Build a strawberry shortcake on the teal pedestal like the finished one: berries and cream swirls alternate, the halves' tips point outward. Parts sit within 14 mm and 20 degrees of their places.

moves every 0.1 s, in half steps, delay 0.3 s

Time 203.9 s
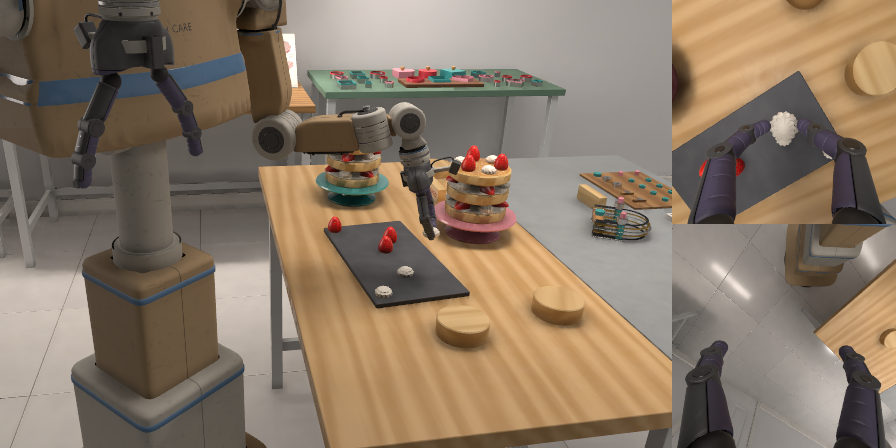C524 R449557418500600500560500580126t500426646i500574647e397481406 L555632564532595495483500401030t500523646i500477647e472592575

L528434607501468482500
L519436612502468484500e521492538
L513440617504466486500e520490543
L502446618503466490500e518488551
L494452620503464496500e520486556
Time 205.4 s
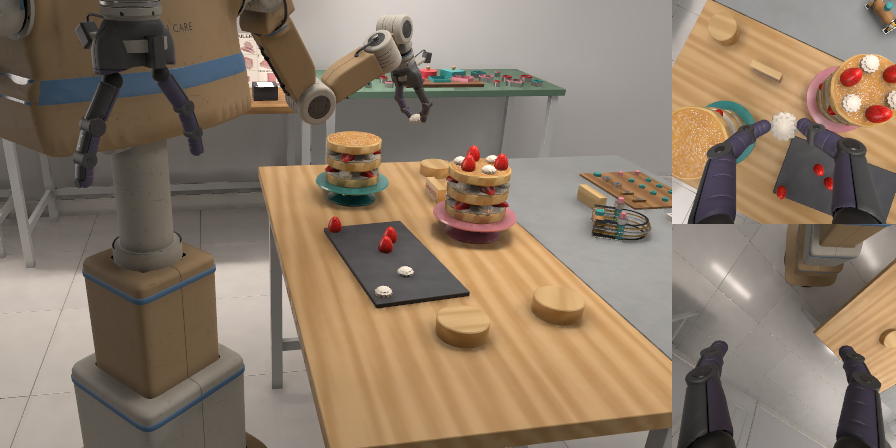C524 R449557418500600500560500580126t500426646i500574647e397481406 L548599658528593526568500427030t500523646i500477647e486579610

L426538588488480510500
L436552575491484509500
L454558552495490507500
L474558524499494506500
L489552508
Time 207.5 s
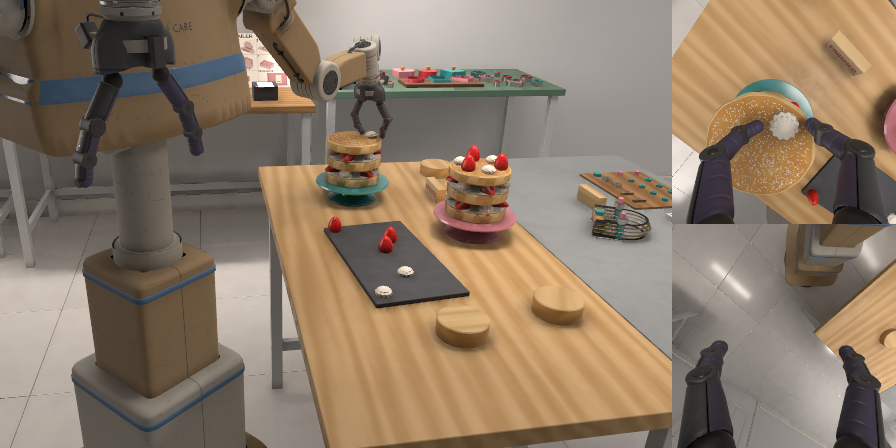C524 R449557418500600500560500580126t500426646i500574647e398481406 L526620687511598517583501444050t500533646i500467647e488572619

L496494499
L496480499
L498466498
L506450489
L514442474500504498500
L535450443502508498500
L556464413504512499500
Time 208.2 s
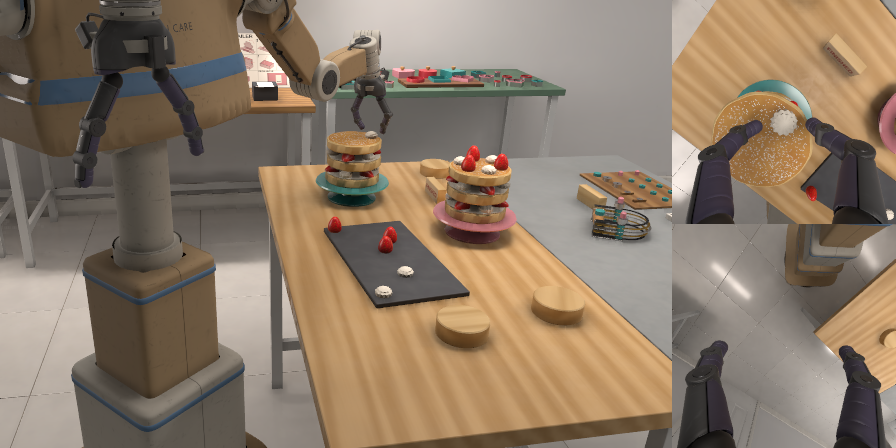C524 R449557418500600500560500580126t500426646i500574647e398481406 L526614686511598517583501444050t500534646i500467647e487571620

L564482396507516497500
L565496391507518497500
L562508386507520495500
L556514383507522493500
L549518380507524491500
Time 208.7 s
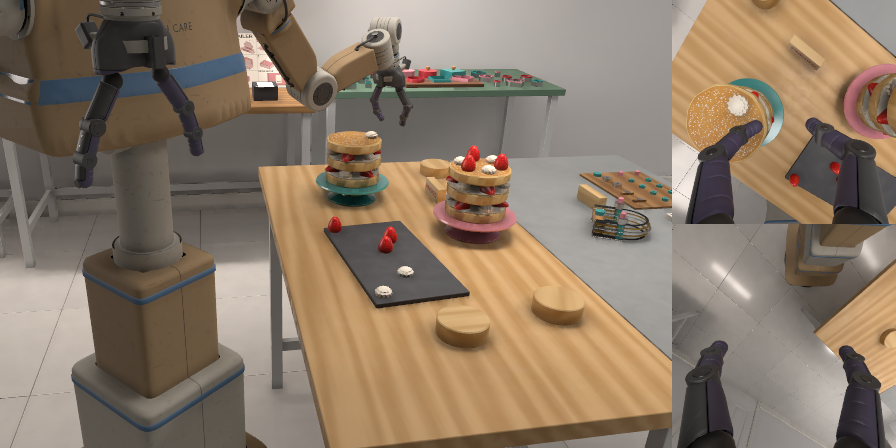C524 R449557418500600500560500580126t500426646i500574647e398481406 L541606663514597522576503435050t500534646i500467647e485577614

L540522381507524491500
L531526377506524489500
L523532374506526489500
L512536378506526489500
L505542375504528486500
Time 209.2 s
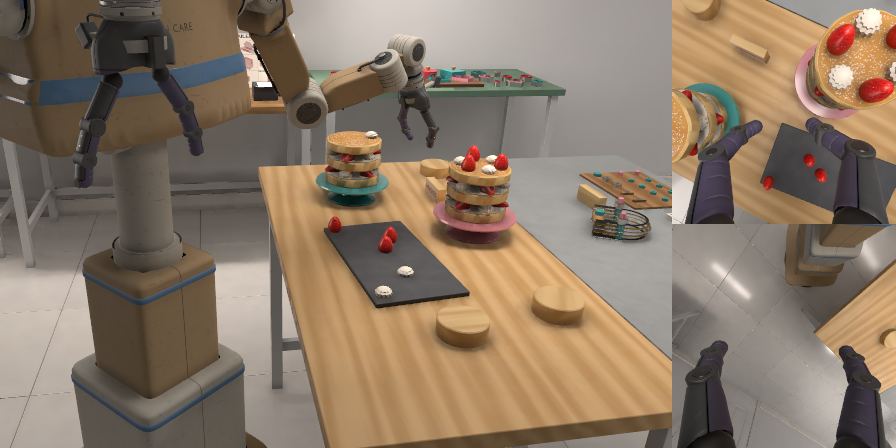C524 R449557418500600500560500580126t500426646i500574647e398481406 L554612634524594525562505422050t500534646i500467647e482583606

L494544378502526486500
L484546382502524486500
L473552385502524486500
L465556387500524488500
L456560390500522490500e484492528
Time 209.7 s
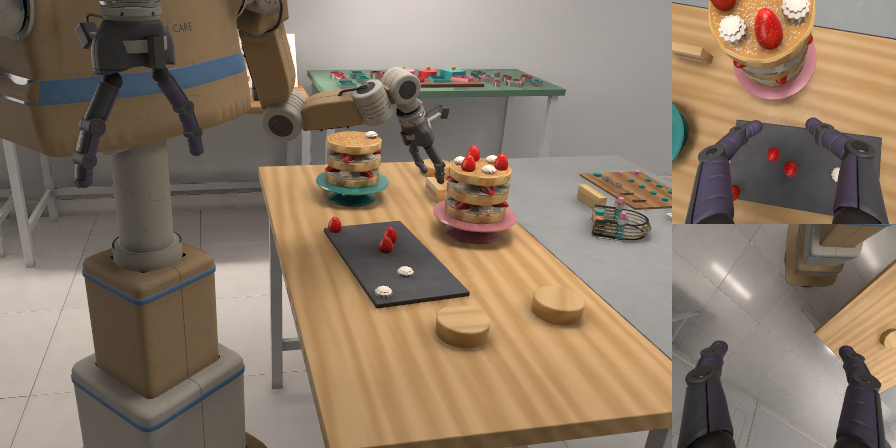C524 R449557418500600500560500580126t500426646i500574647e398481406 L557623601540589523543504410050t500534646i500467647e472588599

L447562397500520490500e503488531
L445564411497516491500e509496507
L453562424497512493500
L467560449499508496500
L482554473498504498500
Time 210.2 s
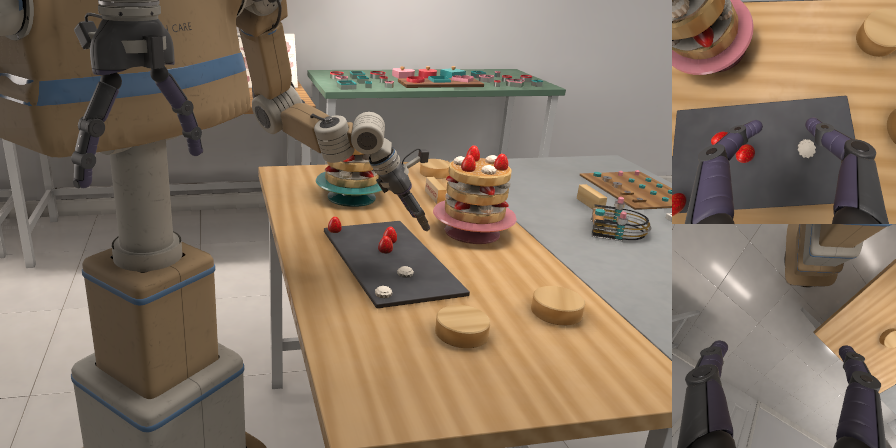C524 R449557418500600500560500580126t500426646i500574647e398481406 L545641570553584514524501403050t500534646i500467647e468586605

L491530493498502500500
hold
hold
hold
hold
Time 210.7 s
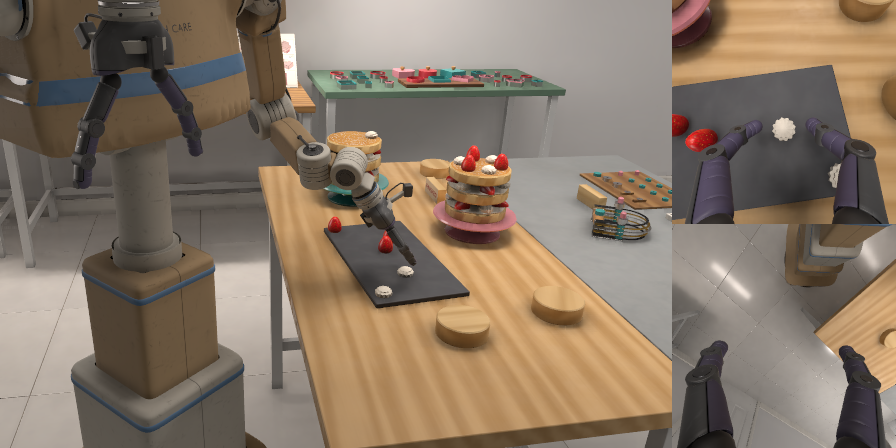C524 R449557418500600500560500580126t500426646i500574647e398481406 L541652562555583511520500402050t500534646i500467647e464589599

hold
L500498502
hold
L500498502
hold
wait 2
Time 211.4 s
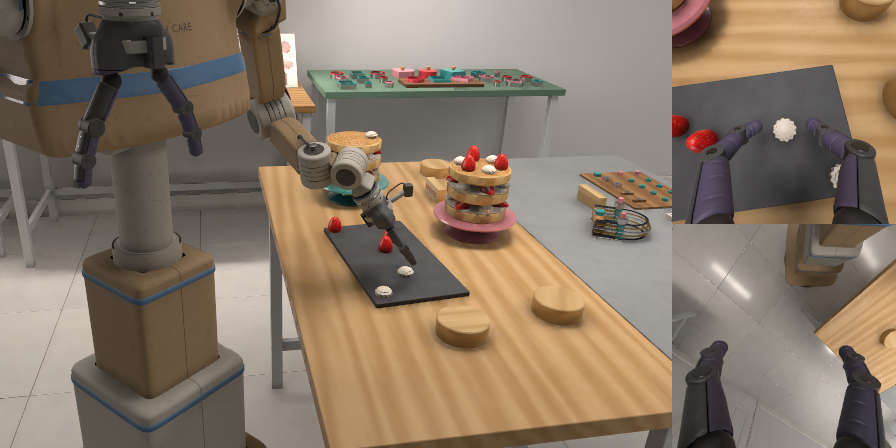C524 R449557418500600500560500580126t500426646i500574647e398481406 L541652562555583511520500402050t500534646i500467647e464589600

L498520500t500494500i500505500
L498542500e496506487
L496544501t500494500i500505500
L496532501t500494500i500506500
L498518502t500494500i500505500
L498508500t500494500i500506500
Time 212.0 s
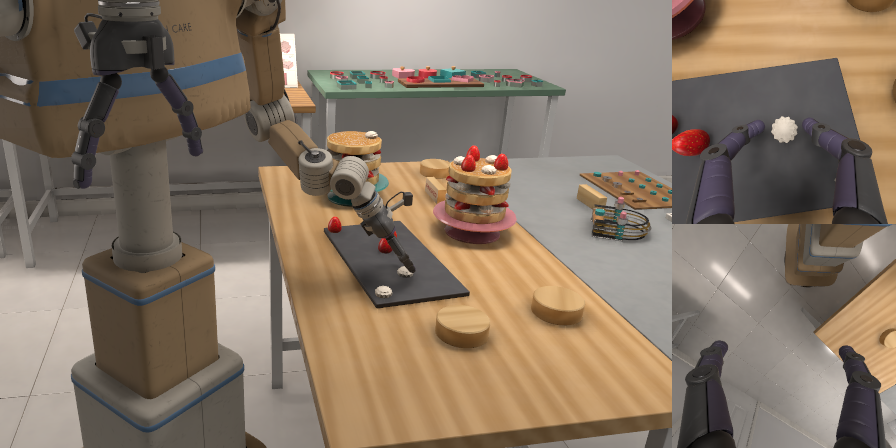C524 R449557418500600500560500580126t500426646i500574647e398482406 L541660562555583511520500402041t500528646i500471647e463590598

Lt500494500i500506500
L498500502t500494500i500501500
Lt500497499i500504499
Lt500497498i500506498
Lt500496498i500508498
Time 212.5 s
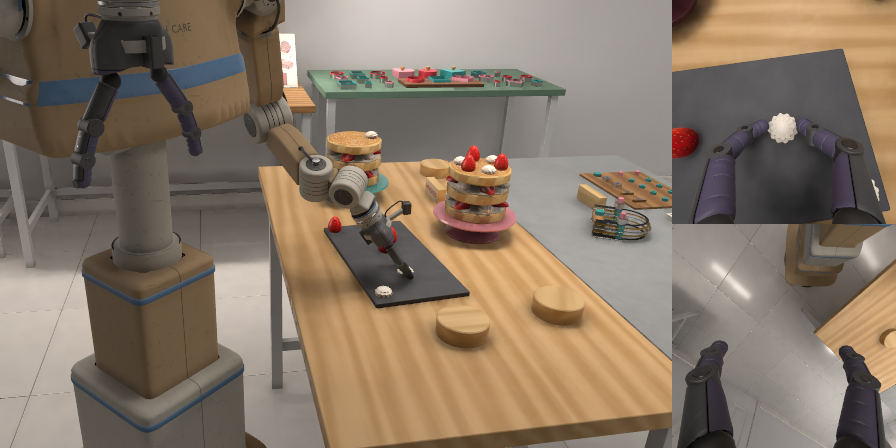C524 R449557418500600500560500580126t500426646i500574647e398481406 L541662562556582511520500402030t500521647i500474647e463590596

hold
L498498502
L498484502
L498466502
L499448506
L500434514500496500500e518488527
L503418537500492500500
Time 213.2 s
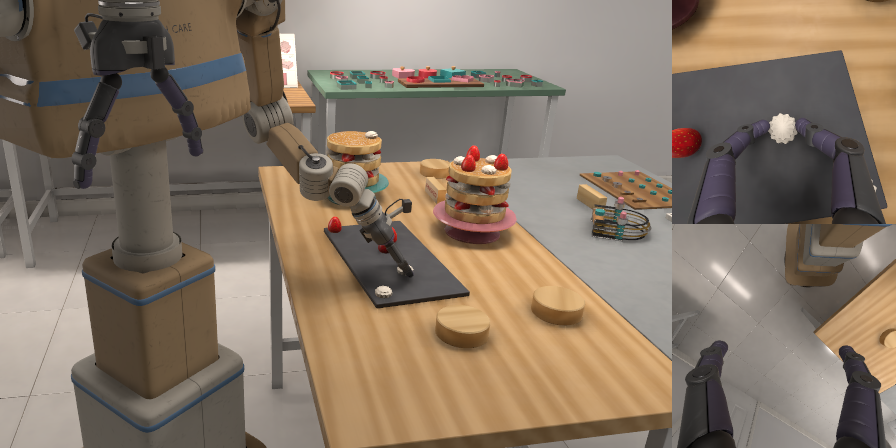C524 R449557418500600500560500580126t500426646i500574647e398482406 L541660562555583511520500402029t500521646i500476647e463590597

L507408560500490500500
L508412578502488502500
L508414594502484502500
L506424604500482502500
L502432609500480500500
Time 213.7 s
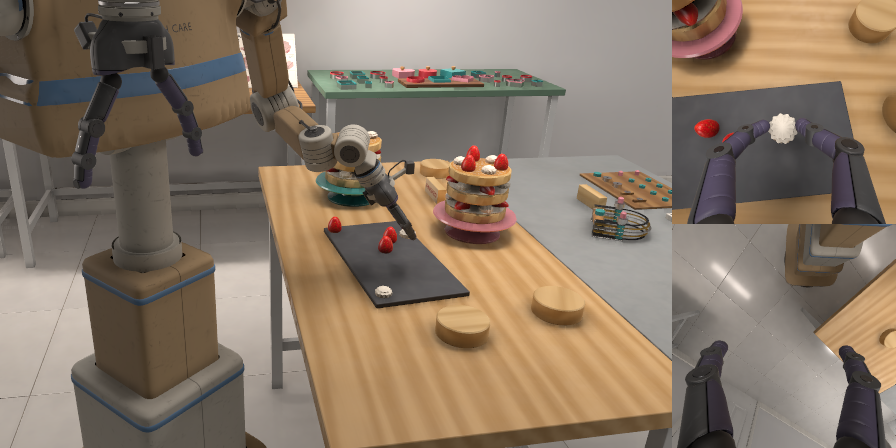C524 R449557418500600500560500580126t500426646i500574647e398481406 L542638574554583515526500404029t500521646i500476647e467584610

L493440614502478500500
L488446618502478500500
L481452623502476500500
L475458626502476500500e487518455
L469462625502476500500e501516464
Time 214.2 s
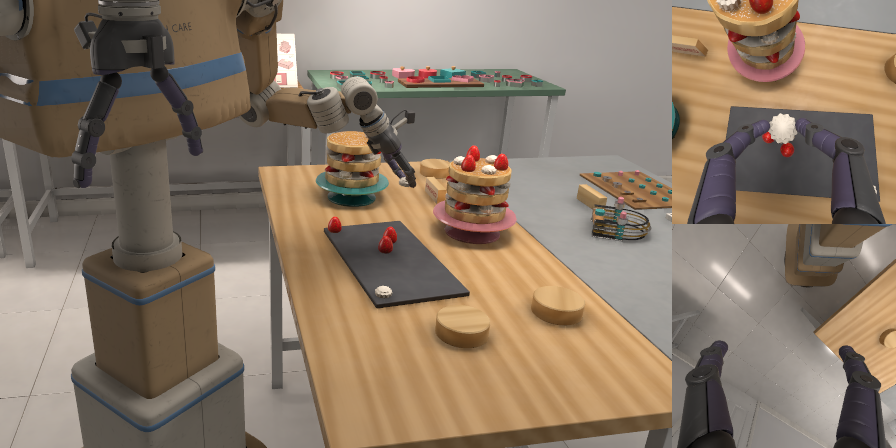C524 R449557418500600500560500580126t500426646i500574647e398481406 L541620603549584523543500410029t500521646i500476647e454586608

L463466624502474500500
L461470624502474500500
L457474623502476500500
L451478620502476500500
L449480620504476501500
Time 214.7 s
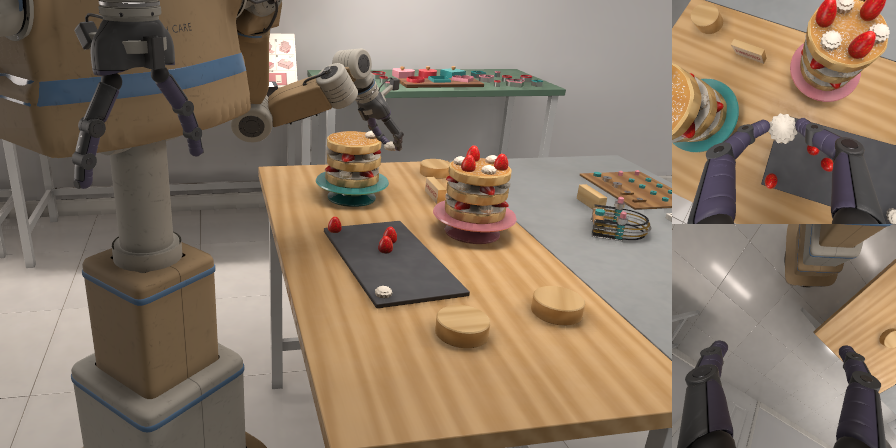C524 R449557418500600500560500580126t500426646i500574647e398481406 L533610635543584532561499421029t500521646i500476647e455590598

L446484617504478501500
L442488619504480501500
L440494616504480501500
L438502614502482500500
L439518606502484500500
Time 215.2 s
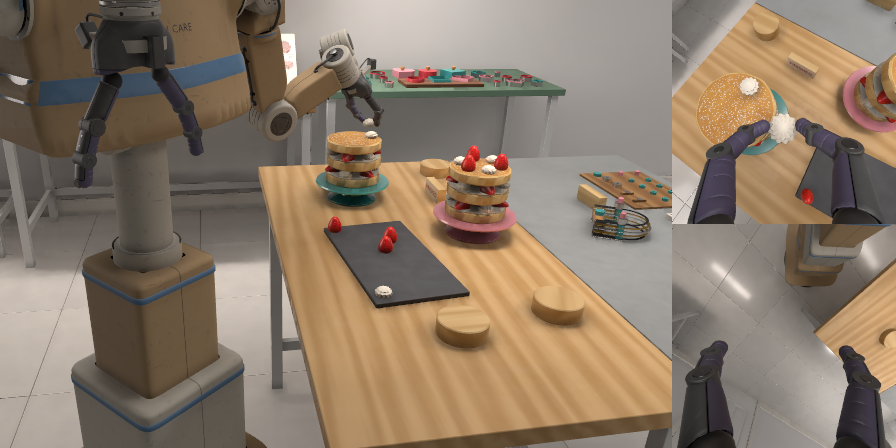C524 R449557418500600500560500580126t500426646i500574647e398481406 L520605667537583541575499434029t500521646i500476647e468589600

L446536589502486500500
L463550555
L480556527502494502500
L491550509
L494538499
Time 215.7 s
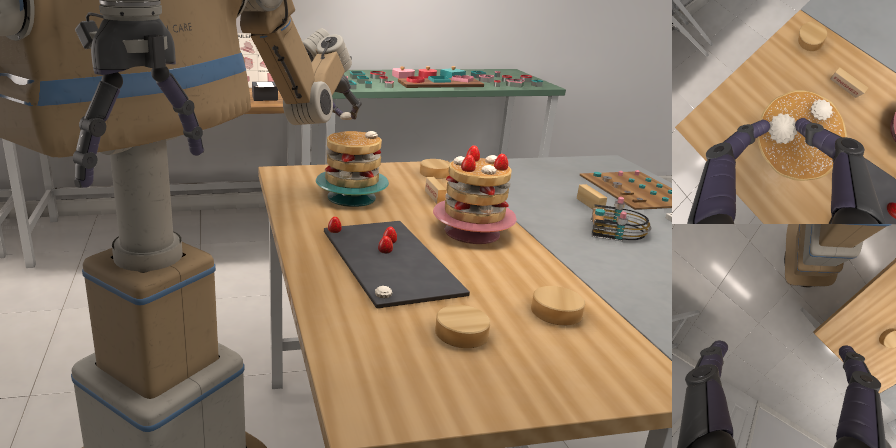C524 R449557418500600500560500580126t500426646i500574647e398482406 L506612691533583546582499443029t500521646i500476647e488581604

L496520497
hold
hold
hold
hold
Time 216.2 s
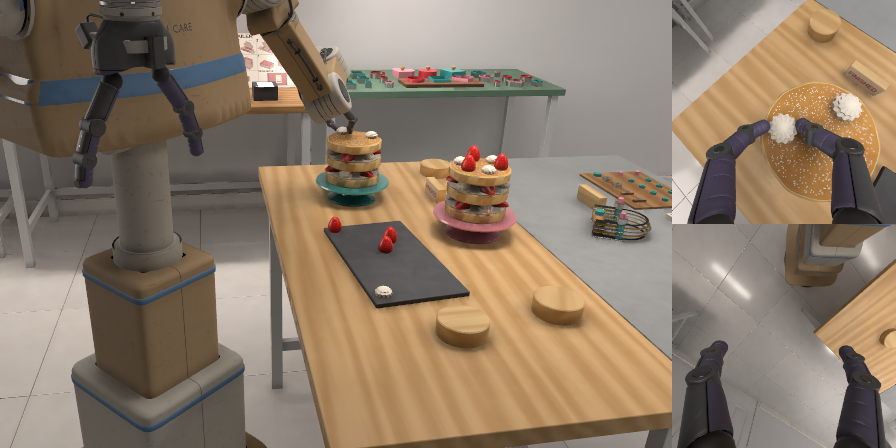C524 R449557418500600500560500580126t500426646i500574647e398482406 L505620692531583547583500444029t500521646i500476647e495579602

hold
L496498499
L494498499
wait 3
Lt500498499i500503499
Lt500499500i500501500
Lt500502500i500498500
Lt500504500i500496500
Lt500512500i500490500
hold
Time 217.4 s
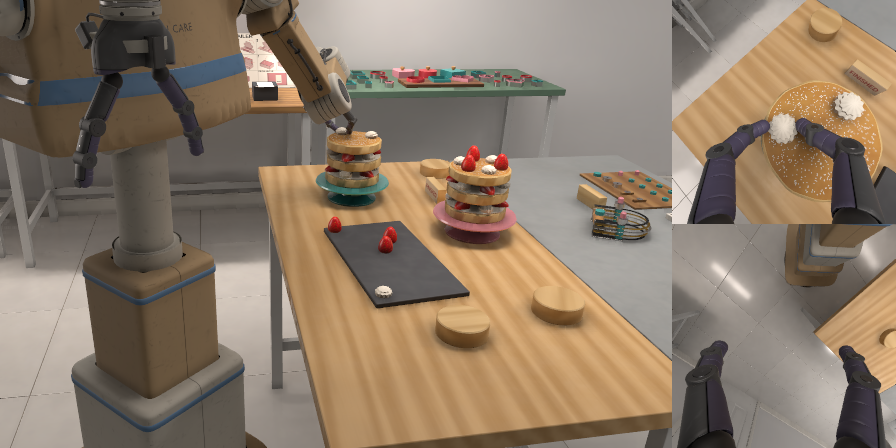C524 R449557418500600500560500580126t500426646i500574647e398482406 L505621692531583547583500444030t500522646i500475647e495579601

Li500495500
hold
hold
L496496499
L496488499
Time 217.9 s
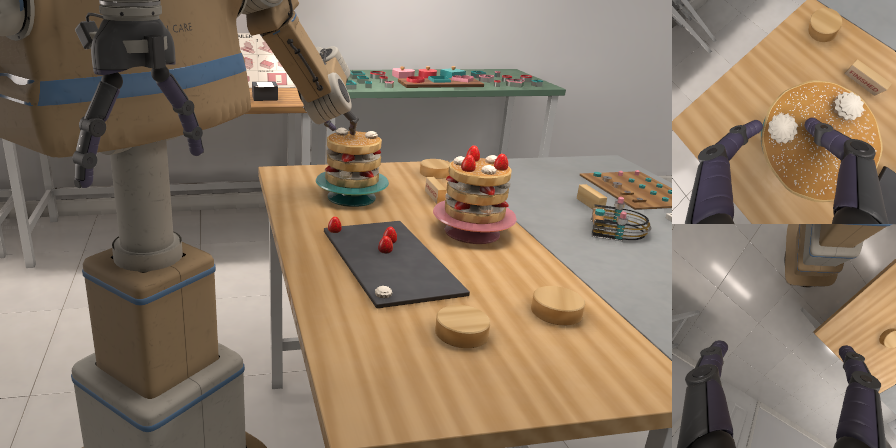C524 R449557418500600500560500580126t500426646i500574647e398482406 L505620692531583547583500444051t500534646i500467647e494579601

L496472499
L501456494
L507444483500504500500
L522444459498508500500
L543456428496512499500
L559472404496516499500
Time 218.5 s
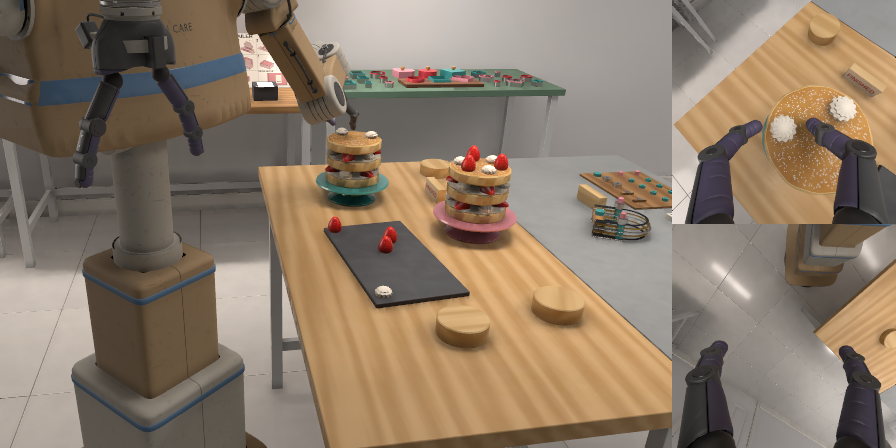C524 R449557418500600500560500580126t500426646i500574647e398482406 L506614691531583547583500444051t500534646i500467647e488582603

L565488391494518499500
L562500386492520501500
L560504386492524501500
L556506385492526501500
L553508381493528503500
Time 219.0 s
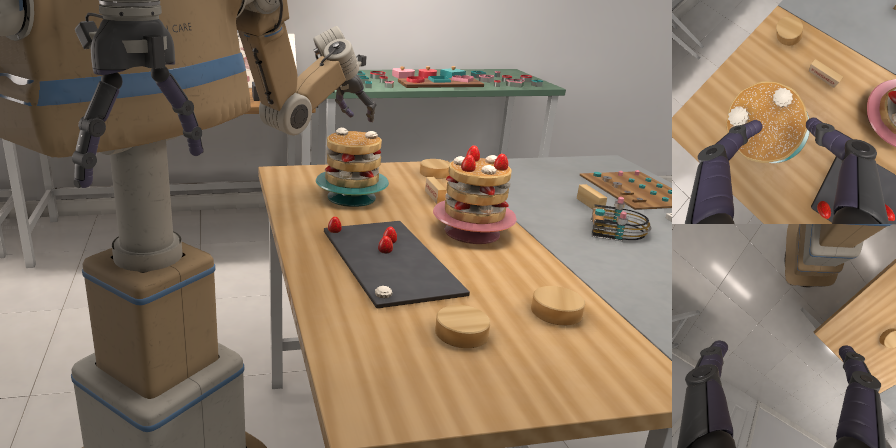C524 R449557418500600500560500580126t500426646i500574647e398482406 L518606672535584542577500436051t500534646i500467647e470587603

L549510380493528503500
L545514377493530503500
L538516380493530503500
L535518378495530503500
L529520377495530503500
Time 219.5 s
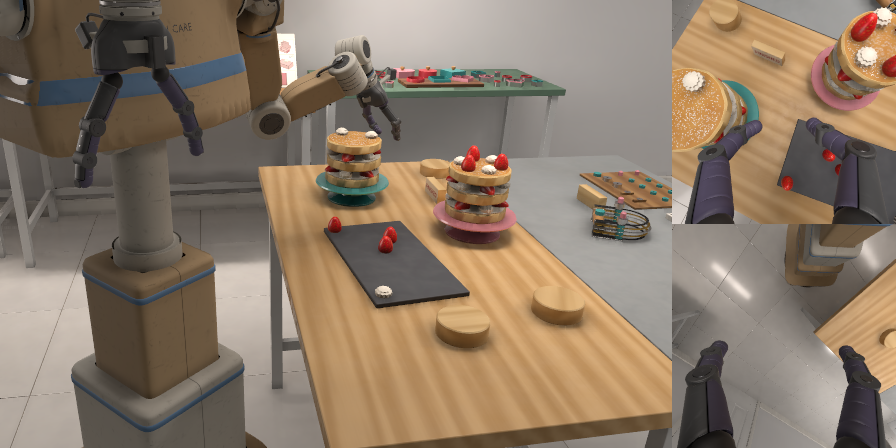C524 R449557418500600500560500580126t500426646i500574647e398481406 L534609640540587528560499420051t500534646i500467647e461588602

L521524378495530503500
L515528377497528504500
L507532374499530504500
L499534376500528502500
L490538379498526502500
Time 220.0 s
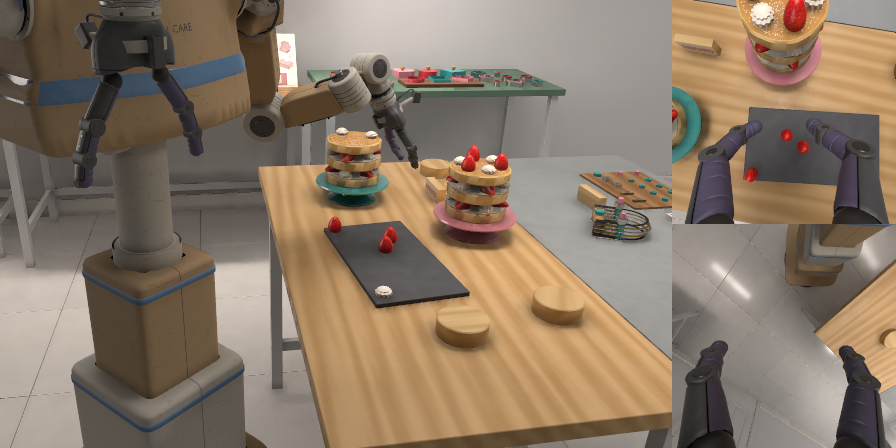C524 R449557418500600500560500580126t500426646i500574647e398481406 L543616607542590515537498407051t500534646i500467647e461589599

L482542382498526502500
L473544383500524502500
L463548385500524502500
L454554392498522502500
L449556397498518502500
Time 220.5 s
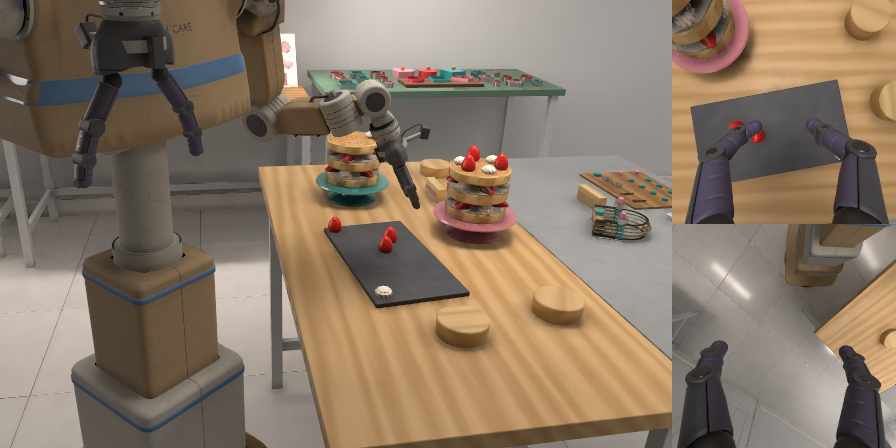C524 R449557418500600500560500580126t500426646i500574647e398481406 L542629570540591504511500401051t500534646i500467647e465589600

L449558407500514500500
L462556431500510500500
L476556458498508500500
L487542480
L493518495
